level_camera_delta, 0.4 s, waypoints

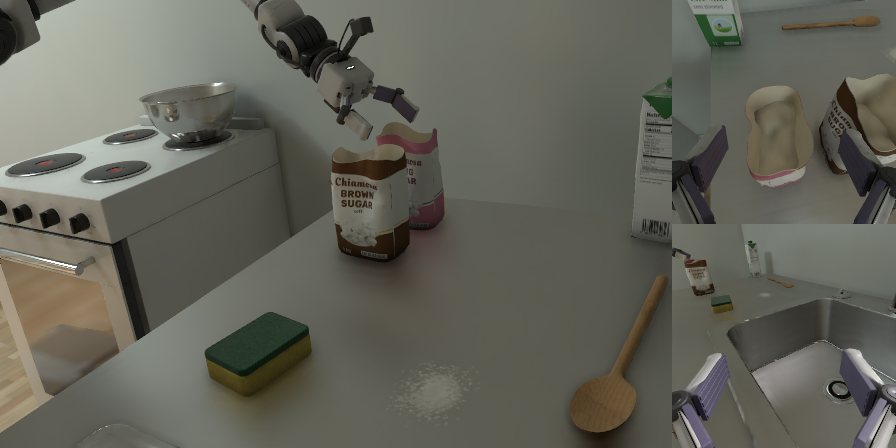R -400 263 133, 89 7 45, 45 4 -89, 96. L 63 206 889, 59 56 -59, -71 1 -70, 96. Camera 1272, -4 37 93, 99 11 0

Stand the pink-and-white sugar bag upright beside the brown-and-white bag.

R500500500500500500500 L459437500516498513500
